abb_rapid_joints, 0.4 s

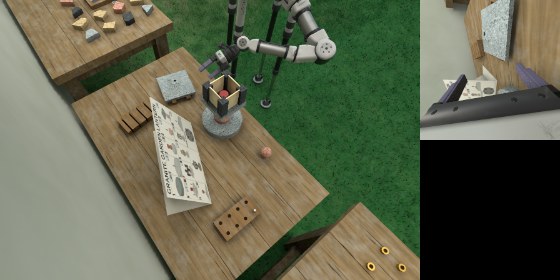R joints -29 72 112 139 -13 -49 19, 495 -390 134, 26 -82 -50, -32 42 -85, 109. Torso joints 628. Base. Camera 1342 -465 1042, -46 5 -89, 11 99 0
MoveAbsJ [-28.9,72.3,112.4,139.0,-12.7,-49.4,18.7], vmax, fine, tool0;
g_MoveTo 108.9;
Set_torso [628.5];
Set_base [0.0,0.0,0.0];

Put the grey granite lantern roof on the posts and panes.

MoveAbsJ [-33.9,64.9,120.3,138.3,8.0,-40.5,22.6], vmax, fine, tool0;
Set_base [0.1,0.0,0.0];
